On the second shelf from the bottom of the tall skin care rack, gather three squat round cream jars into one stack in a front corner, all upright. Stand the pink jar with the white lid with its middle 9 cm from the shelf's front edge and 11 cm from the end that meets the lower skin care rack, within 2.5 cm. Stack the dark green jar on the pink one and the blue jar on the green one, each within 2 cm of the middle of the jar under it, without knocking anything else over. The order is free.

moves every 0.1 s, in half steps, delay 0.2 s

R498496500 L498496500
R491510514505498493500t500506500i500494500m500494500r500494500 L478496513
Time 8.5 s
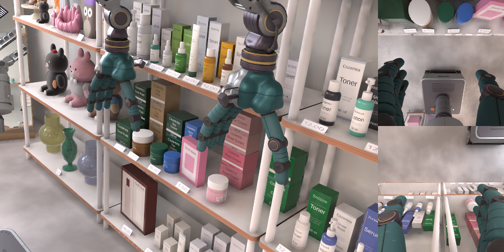C522 R547615482500600500431500572202t500381732i537616735m500616735r463616735e464457454 L446636596501600500569500428202t500620732i537383734m500383734r463383734e385459567

R481532535509496484500t500511500i500489500m500489500r500489500 L449498536
R469552556515494474500t500511500i500489500m500489500r500489500 L420498557
R464560569520492469500t500509499i500489499m500489499r500489499 L406498568
R465564571524492468500t500507499i500489499m500489499r500489499 L403496571
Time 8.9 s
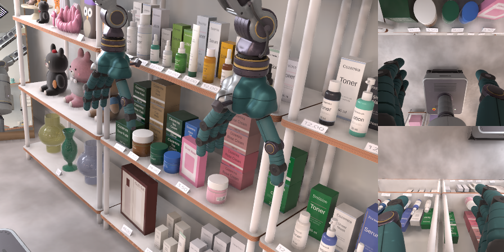C522 R546620487507600504430502571190t500389732i537608735m500608735r463608735e463456454 L440636601500600501569500428202t500620732i537383735m500383735r463383735e383458569

R467566571526492470500t500506500i500489500m500489500r500489500 L403496571
R468568570528490471500t500507500i500488500m500488500r500488500 L405496570
R468568569529490473500t500508500i500487500m500487500r500487500 L405496570e443498556
R472568566529490475500t500508500i500488500m500488500r500488500 L405498568e440500554
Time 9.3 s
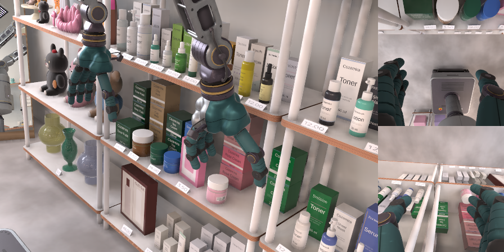C522 R540634502527594519427507568168t500398732i537594734m500594734r463594734e463456456 L421636615501600500569499427202t500620732i537383735m500383735r463383735e371455579

R474566569531490475500t500509500i500488500m500488500r500488500 L405498570e443502549
R478568566534490476500t500509499i500487500m500487500r500488500 L408498567e448504544
R479568564536490476500t500510499i500488500m500488500r500488500 L413496562e449504540
R481566562536490478500t500511500i500488500m500488500r500488500 L422498554e456506534
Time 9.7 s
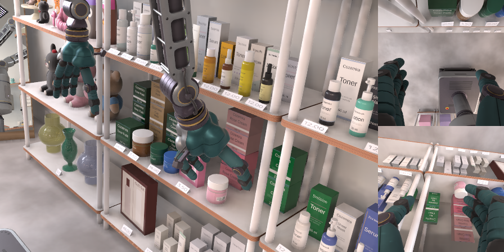C522 R536648517542583538424508565144t500407732i537579734m500579734r463579734e472468455 L402636630501600501569500427202t500620732i537383735m500383735r463383735e358454590

R483566561536490480500t500511500i500488500m500488500r500488500 L431498548e463508529
R488566558536490480500t500511500i500495500m500495500r500495500 L452498535e478508519
R490568556536488480500t500512500i500495500m500495500r500495500 Le496506509
R491564551535490480500t500512500
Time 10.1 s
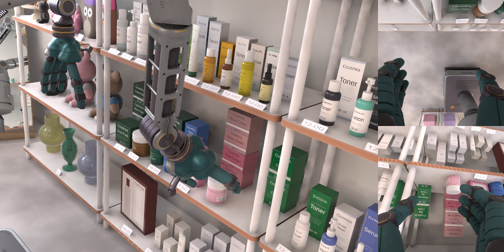C522 R534660529549567555422506563120t500417732i537566734m500566734r463566734e485494450 L388636640501600500569500428202t500620732i537383735m500383735r463383735e347453597

R492556547533492482500t500511500
R493548541530492485500t500502500i500498500m500498500r500498500 L498496498500500500500
R493542534524492489500t500510500i500493500m500493500r500493500
R495526524517496492500t500504500i500499500m500499500r500499500
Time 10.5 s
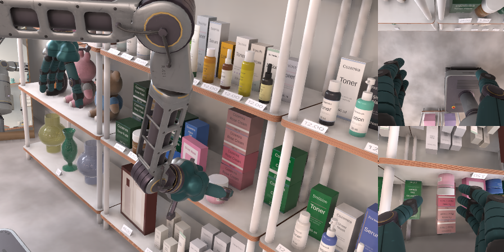C522 R532673542553544573419502558101t500432732i537561734m500561734r463562734e492525445 L385636642501600501569500428202t500620732i537383735m500383735r463383735e345454598

R496510511t500509500i500497500m500497500r500497500
Rt500501500i500503500m500503500r500503500
hold
Rt500498500
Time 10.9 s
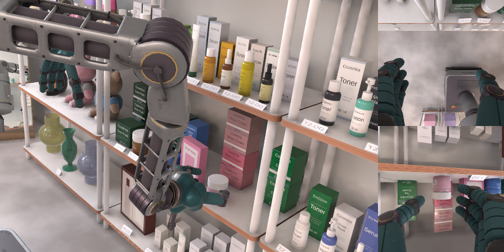C522 R532678546553534578417500556092t500438732i537558734m500558734r463558734e492542443 L385636642501600500569500428202t500620732i537383735m500383735r463383735e345453598

hold
hold
R498494500
R498492500 L498496498
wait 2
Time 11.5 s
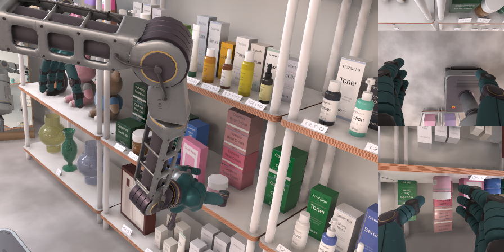C522 R532678546553535578417500556095t500437732i537560734m500560734r463560734e492542444 L385636642501600500569500428202t500620732i537383735m500383735r463383735e345454598

L498496500
R501498504
R511502522e499516506
R522506542502498500500e498524521
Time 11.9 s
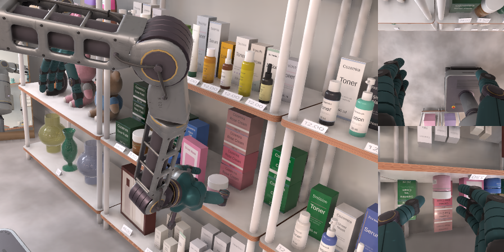C522 R532678546553535578417500556095t500437732i537560734m500560734r463560734e492542444 L385636642501600500569500428202t500620732i537383735m500383735r463383735e345453598

R530510551e498526537
R530506551e498516537
R526504543e498514535
R520500535e498510527
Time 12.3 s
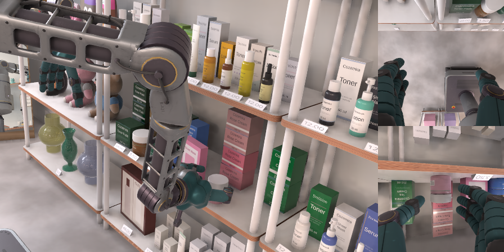C522 R537680555552533579416499555095t500437732i537560734m500560734r463560734e492545447 L385636642501600500569500428202t500620732i537383735m500383735r463383735e345453598

R510496518e499504515
R501500504
hold
hold
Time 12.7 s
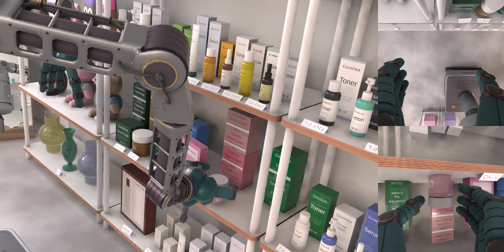C522 R540681561552534579417499555095t500437732i537560734m500560734r463560734e491547452 L385636642501600500569500428202t500620732i537383735m500383735r463383735e345453598

Rt500503500i500497500m500497500r500497500
Rt500509500i500491500m500491500r500491500
Rt500512500i500488500m500488500r500488500
Rt500512500i500488500m500488500r500488500
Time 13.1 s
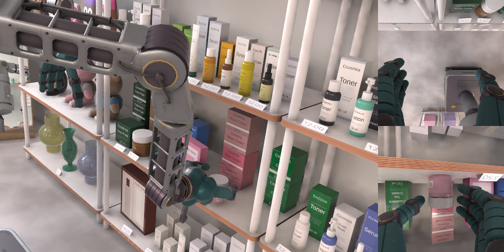C522 R540681561552534578417500555095t500437732i537560734m500560734r463560734e491547452 L385636642501600500569500428202t500620732i537383735m500383735r463383735e345453598

Rt500512500i500488500m500488500r500488500
Rt500512500i500488500m500488500r500488500
Rt500499500i500488500m500501500r500488500
Rt500502499i500499499m500498499r500501500
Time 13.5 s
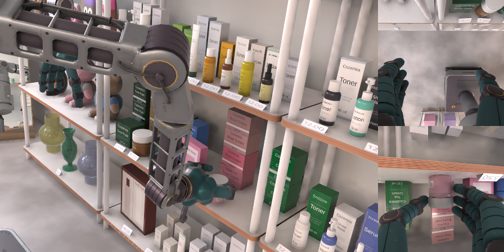C522 R540681561552534578417500555070t500449732i537546735m500547735r463547735e491547452 L385636642501600500569500428202t500620732i537383735m500383735r463383735e345453598

Rt500509497i500498498m500496498r500502499
Rt500516496i500497498m500493498r500500499
R498492498t500518496i500493498m500492498r500496498
R498482498t500516497m500491499r500496499
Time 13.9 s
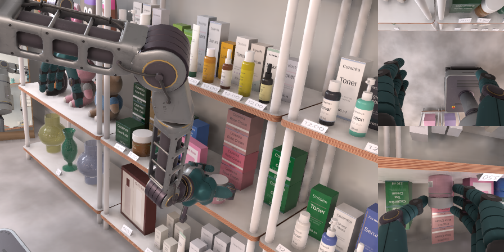C522 R540681561552534578417499555069t500450732i537544734m500547735r463541734e491547452 L385636642501600500569500428202t500620732i537383735m500383735r463383735e345453598

R497472497t500514497i500491498m500489498
R494464491
R491466486i500490498
R492478490
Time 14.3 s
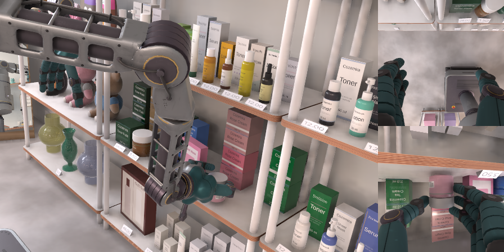C522 R540678560552534578417500555068t500452731i537545734m500549735r463537733e491545451 L385636642501600500569500428202t500620732i537383735m500383735r463383735e345454598

hold
hold
hold
hold
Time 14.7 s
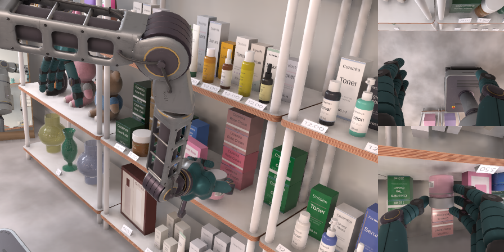C522 R539675559552534578417500555068t500452731i537545734m500549735r463537733e492541450 L385636642501600500569500428202t500620732i537383735m500383735r463383735e345453598

hold
hold
R500494498
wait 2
R498494498
hold
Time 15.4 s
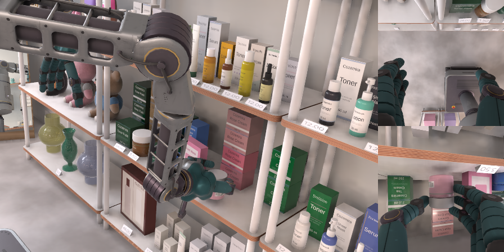C522 R539675558552534578417500555068t500452731i537545734m500549735r463537733e492541450 L385636642501600500569500428202t500620732i537383735m500383735r463383735e345453598

R498494498500506498500
R500492498500518498500
R499490496500528500500
R501490496500536500500
R505490495500540500500e496526529
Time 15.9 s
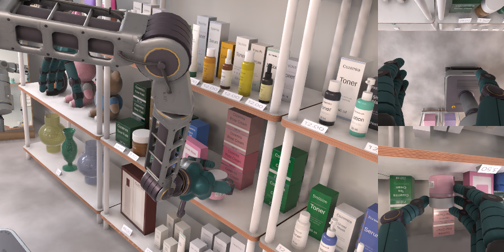C522 R539675558554534577418500557068t500452731i537545734m500549735r463537733e492541451 L385636642501600500569500428202t500620732i537383735m500383735r463383735e345453598

R505492495500542500500e495534532
R508492490500542500500
R508492490502542500500
R514492491502542498500
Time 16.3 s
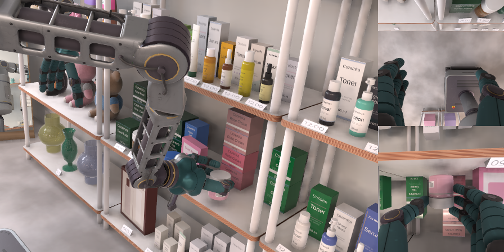C522 R541674556574535558438500579068t500452731i537545734m500549735r463536733e491544456 L385636642501600500569500428202t500620732i537383735m500383735r463383735e345453598

R518496490500542498500e489544541
R530498485500542498500e487546542
R541502481500542500500e486548538
R549504481500540500500e485546536
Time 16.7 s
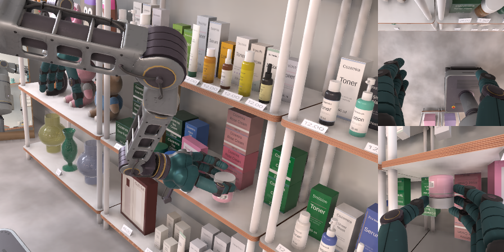C522 R545674553587534535463500593068t500452731i537545734m500549735r463536733e490551463 L385636642501600500569500428202t500620732i537383735m500383735r463383735e345453598

R555506480500536500500
R555506480502530498500
R552506484502522500500
R543506490500514500500
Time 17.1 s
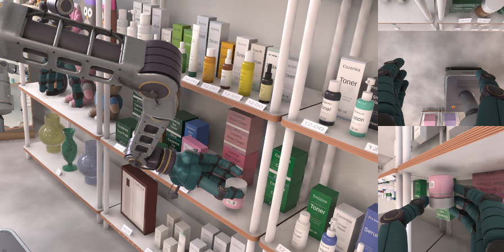C522 R555676548593535509490500600068t500452731i537545734m500549735r463536733e487559470 L385636642501600500569500428202t500620732i537383735m500383735r463383735e345453598

R536508494
R520512498e494522499
R508514498
R500508500502498500500
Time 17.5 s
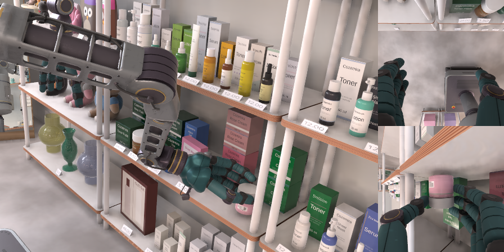C522 R565678545594534497503501600068t500452731i537545734m500549735r463536733e485564475 L385636642501600500569500428202t500620732i537383735m500383735r463383735e345453598

hold
hold
Rt500512498
Rt500506499i500495499m500494499
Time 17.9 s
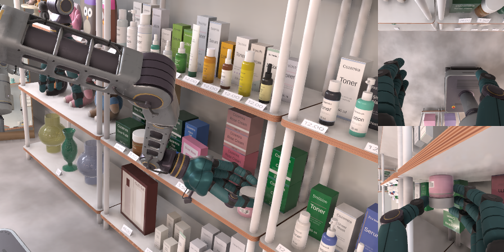C522 R566681545594534498502500600068t500452731i537545734m500549735r463536733e484566474 L385636642501600500569500428202t500620732i537383735m500383735r463383735e345453598

Rt500499500i500501500m500501500
Rr500501500
R500498498t500499500i500502500m500502500r500502500
Rt500499500i500502500m500502500r500503500
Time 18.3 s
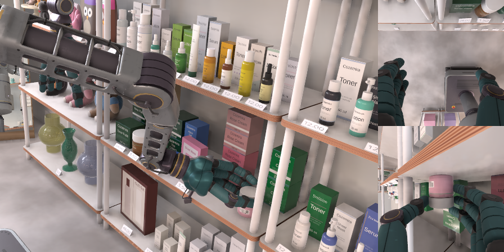C522 R566681545594534498502500600069t500451732i537546734m500549735r463536733e484566474 L385636642501600500569500428202t500620732i537383735m500383735r463383735e345453598

Rt500497500i500504500m500504500r500504500
Rt500491500i500509500m500508500r500515501
Rt500491500i500507500m500506500r500515501
Rt500494500m500502500
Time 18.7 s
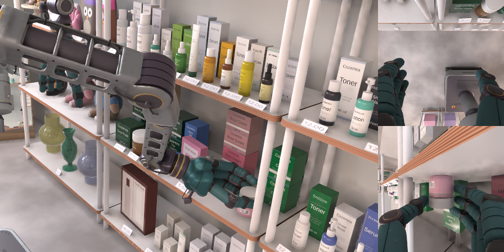C522 R566681545594534498502500600075t500449732i537549735m500552735r463540733e484566474 L385636642501600500569500428202t500620732i537383735m500383735r463383735e345453598

Rt500498500r500506501
hold
hold
R471494500t500498500i500502500m500501500r500502500
R441490501500498500500
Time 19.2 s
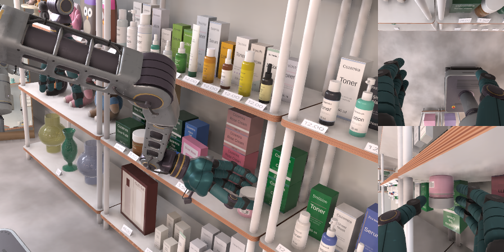C522 R566681545594534498502500600086t500442732i537555734m500556735r463555734e484566474 L385636642501600500569500428202t500620732i537383735m500383735r463383735e345453598

R410486500498490500500e505490493
R403480495498482500500e510480479
R400478491498474502500e514470470
R406474492497466503500e515458468
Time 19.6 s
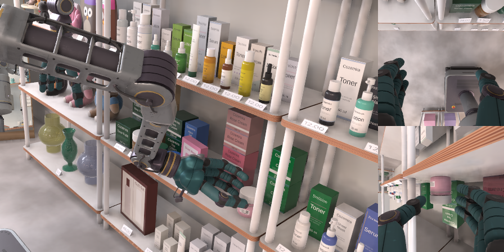C522 R558680546594535500500500600087t500441732i537556734m500556735r463556735e485564473 L385636642501600500569500428202t500620732i537383735m500383735r463383735e345453598

R412476501495462503500e514454472
R418474516495462503500e511452485
R421472532495464503500e508452498
R423470542493462504500e505450505
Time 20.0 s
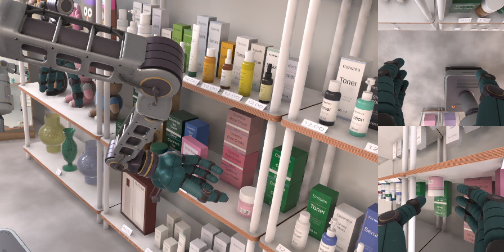C522 R536676546590538522475501597088t500441732i537557734m500557735r463556735e489554465 L385636642501600500569500428202t500620732i537383735m500383735r463383735e345453598

R426470547493462506500e504444509
R428472553491462506500e503444512 L498498498
R429470559491462506500
R430468563491462506500
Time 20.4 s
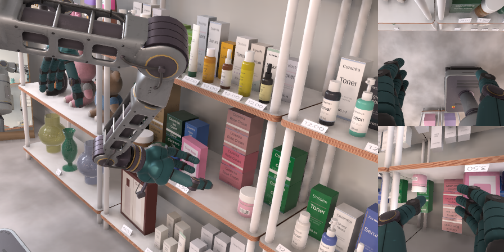C522 R520671554580542544450505587088t500440732i537557734m500557735r463556735e490543465 L385636642501600500569500428202t500620732i537383735m500383735r463383735e345453598

R430470563491460506500e495436524
R431470567491460506500e494438520
R433470568491460506500e492438520
R436470570489460505500e489436525
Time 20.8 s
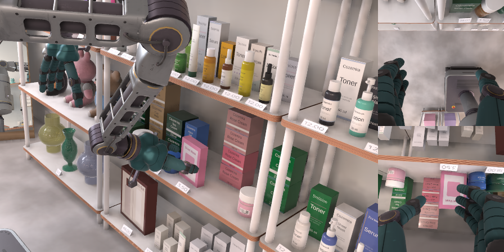C522 R507666565567547558432507573088t500440732i537557734m500557735r463557735e490531469 L385636642501600500569500428202t500620732i537383735m500383735r463383735e345454598

R437474569489460505500e488438527
R442476570489460505500e486444528
R448478569491460504500e485450526
R450482570490460502500e487460523
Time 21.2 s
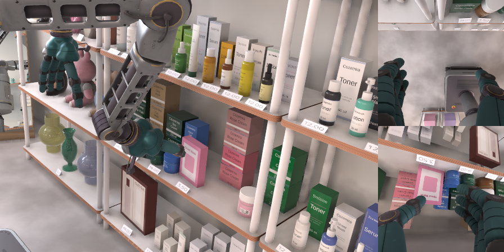C522 R494661580548553570414510551088t500440732i537557734m500557735r463557735e488518475 L385636642501600500569500428202t500620732i537383735m500383735r463383735e345453598

R458486569490460502500
R465492571490460502500
R472500570490460500500
R483508569490460500500
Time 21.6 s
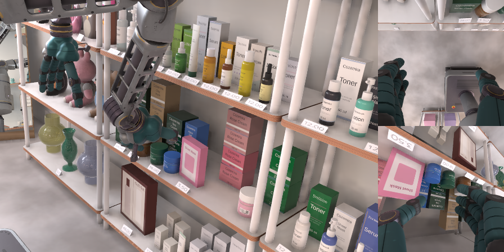C522 R481659597524560577403512522088t500440732i537557734m500557735r463557735e485510480 L385636642501600500569500428202t500620732i537383735m500383735r463383735e345453598

R494516565492464500500
R507522558494466499500
R515528548496472501500
R526528535498478500500
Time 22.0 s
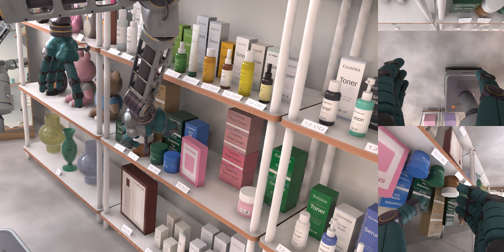C522 R477661611504565576401513494088t500440732i537557734m500557735r463557735e484512484 L385636642501600500569500428202t500620732i537383735m500383735r463383735e345453598

R520518518500488500500
hold
hold
R500496498
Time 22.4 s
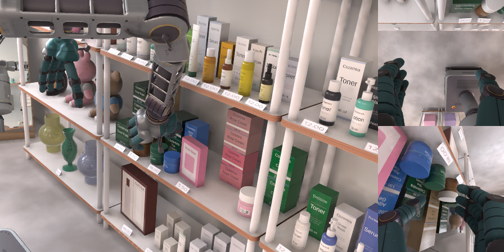C522 R480668619491568573404512476088t500440732i537557734m500557735r463557735e488529476 L385636642501600500569500428202t500620732i537383735m500383735r463383735e345453598

hold
hold
hold
R498498502
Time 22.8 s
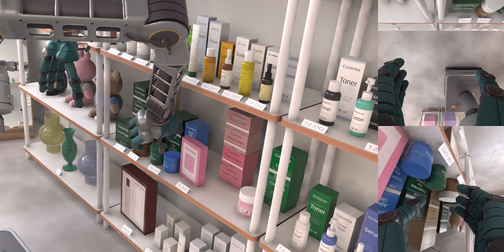C522 R480667619491567573403513477088t500440732i537557734m500557735r463557735e489530475 L385636642501600500569500428202t500620732i537383735m500383735r463383735e345453598

hold
hold
hold
hold
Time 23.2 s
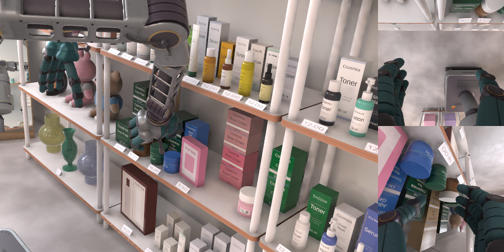C522 R480668620491567574403513477088t500440732i537557734m500557735r463557735e489531476 L385636642501600500569500428202t500620732i537383735m500383735r463383735e345453598

R512514508
R522532518
R525546519
R521546514
R514540509
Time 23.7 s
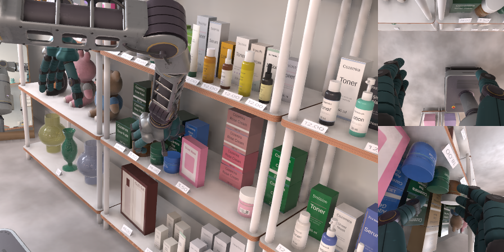C522 R482671622491567573404513477088t500440732i537557734m500557735r463557735e489537475 L385636642501600500569500428202t500620732i537383735m500383735r463383735e345453598

R507534505
R502526502
R500520500
R500510498
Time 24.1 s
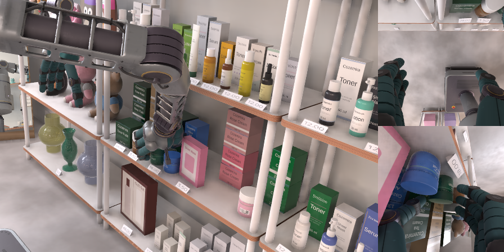C522 R486681624491567573404512477088t500440732i537557734m500557735r463557735e488551474 L385636642501600500569500428202t500620732i537383735m500383735r463383735e345453598

hold
hold
hold
hold
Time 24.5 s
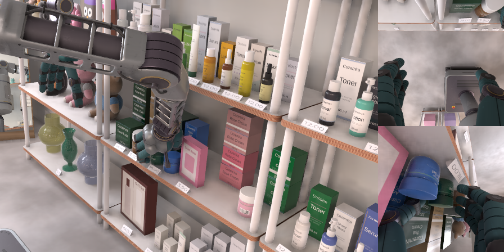C522 R486683624491567574403513477088t500440732i537557734m500557735r463557735e487554474 L385636642501600500569500428202t500620732i537383735m500383735r463383735e345453598

hold
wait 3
R500496498t500506500i500495500m500494500r500494500
Rt500511500i500489500m500489500r500489500
Rt500512500i500488500m500488500r500488500
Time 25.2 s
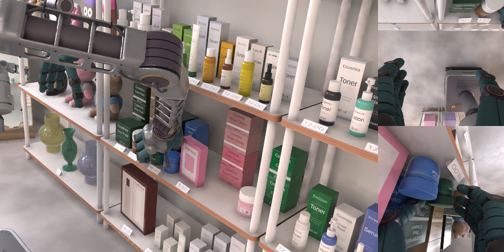C522 R486683624492567574403513477088t500440732i537557734m500557735r463557735e487553474 L385636642501600500569500428202t500620732i537383735m500383735r463383735e345453598

Rt500512500i500488500m500488500r500488500
Rt500506500i500488500m500501500r500488500
Rt500499500i500488500m500501499r500488500
R498496498t500504499i500501500m500495499r500501500
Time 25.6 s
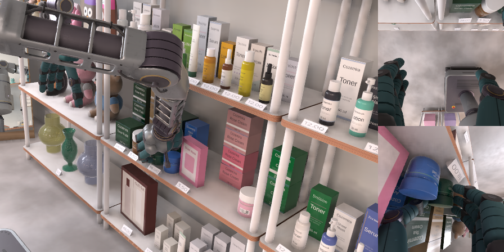C522 R486683624492567574403513477069t500450732i537543735m500548735r463543735e487553474 L385636642501600500569500428202t500620732i537383735m500383735r463383735e345453598

Rt500510498i500500499m500491499r500502499
Rt500517496i500498498m500491498r500501498
Rt500516496i500495498m500491498r500497498
R498482498t500515496i500494498m500489498r500495499
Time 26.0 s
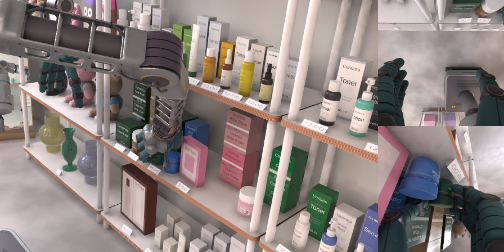C522 R486683624492567574403513477069t500450732i537542735m500547735r463539735e487553474 L385636642501600500569500428202t500620732i537383735m500383735r463383735e345453598

R495456497t500514497m500487498
R490436490i500494499
R474432477
R474450475
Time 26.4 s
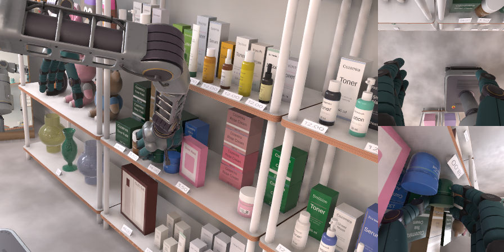C522 R486680624492567574403513478068t500453731i537541734m500549735r463539734e488549474 L385636642501600500569500428202t500620732i537383735m500383735r463383735e345453598

R483472487
hold
hold
hold
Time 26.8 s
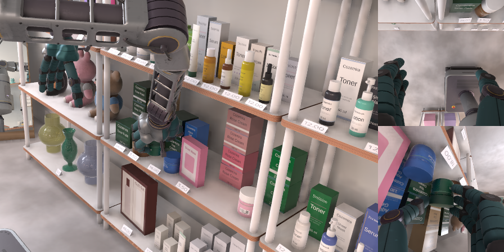C522 R482671620492567574403513478068t500453731i537541734m500549735r463539734e489534476 L385636642501600500569499428202t500620732i537383735m500383735r463383735e345453598

R472490484502508500500e491460533 Le507506503
R451488464502520500500e475404573
R451482443500532500500e463384592
R475480432498536498500e463402574
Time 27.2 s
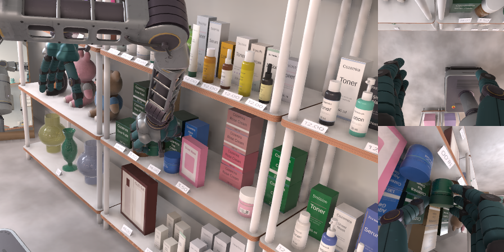C522 R478670619494566575403512481068t500453731i537541734m500549735r463538734e488532477 L385636642501600500569500428202t500620732i537383735m500383735r463383735e345453598

R497480423496536499500
R513480419496536501500
R529476418496538501500
R537476418498538500500e492464500
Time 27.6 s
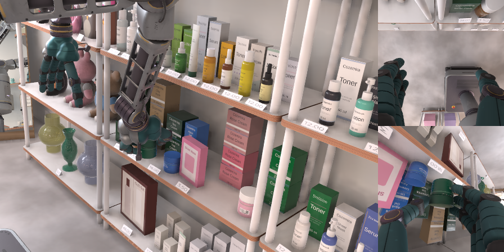C522 R475667604514566574401513507068t500453731i537541734m500549735r463538734e482512490 L385636642501600500569499428202t500620732i537383735m500383735r463383735e345453598

R545476418498538498500e496472491
R553476415498538498500e498476484
R559476415498538500500e498476484 L500496498
R563474414500538500500e500478482
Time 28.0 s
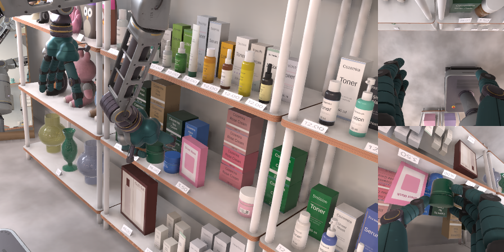C522 R482663589530566568405512530068t500453731i537541734m500549735r463538734e481504489 L385636642501600500569499428202t500620732i537383735m500383735r463383735e345453598

R566474418500538500500e500480482
R568476419498540498500e498482484
R573476422498540498500e498484484
R574478426498540498500e497486488
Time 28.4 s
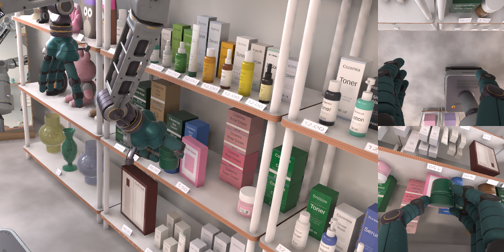C522 R497658570548567557418512556068t500453731i537541734m500549735r463538734e481499483 L385636642501600500569500428202t500620732i537383735m500383735r463383735e345453598

R579480431500540498500
R580482437500540498500
R586486444500540498500e497494505
R588488454500540498500i500495499m500486496e498500509
